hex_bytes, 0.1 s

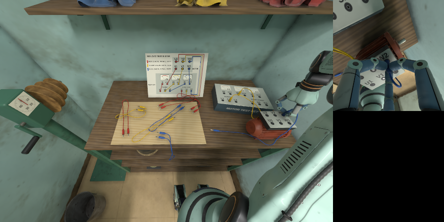R 605 455 329, 11 98 -17, 47 -20 -86, 7, tips 0 -12 131, 9 5 131, -10 7 132. Base. Camera 1521, 0 80 60, 100 0 0

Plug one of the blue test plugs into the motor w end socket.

7FF7FD80C800800800FFF80079A83386684084D79A84D84D800800800
